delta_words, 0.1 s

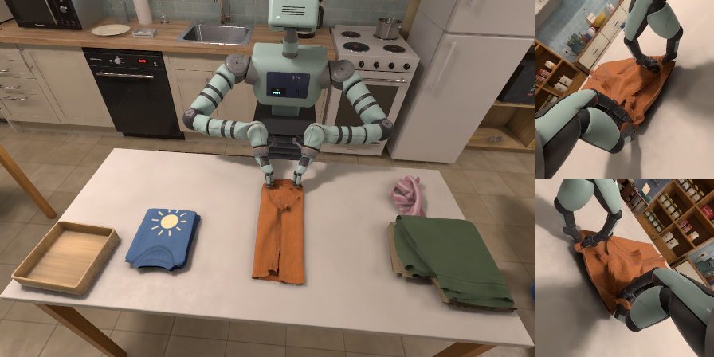R 19 777 778, 2 100 -8, 30 -9 -95, 3, tips 14 37 99, 18 51 103, 4 55 103. L 138 776 778, -4 100 -8, 41 9 91, 3, tips 14 -37 98, 17 -50 102, 4 -57 103. Base. Camera 1610, 2 70 72, 100 -2 0

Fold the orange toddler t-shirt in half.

R up 1 near 2 close 3t500502501i499495500m500496501 L left 1 near 2 close 1t499502503i500501500m500502500 B500500500
